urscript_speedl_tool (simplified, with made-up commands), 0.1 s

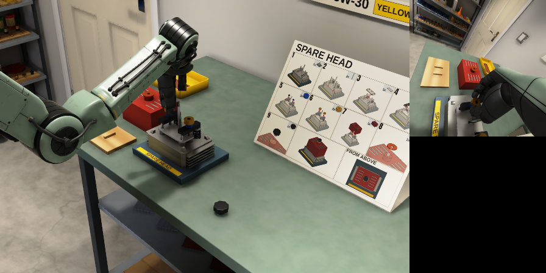R -94 641 1180, 0 100 0, -13 0 99, 17, tips 20 37 148, 31 73 149, 8 74 150, -14 52 68. Base. Camera 785, 0 53 85, 100 0 0

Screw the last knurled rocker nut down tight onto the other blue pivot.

speedl(in_tool([0.004, 0.003, -0.001, 0.01, 0.02, 1.42]), a=5)
rq_move(249)
set_thumb([0.000, 0.000, 0.000])
set_index([0.000, 0.000, 0.000])
set_middle([0.000, 0.000, 0.000])
set_ring([0.000, 0.000, 0.000])
set_base([0.000, 0.000, 0.00])
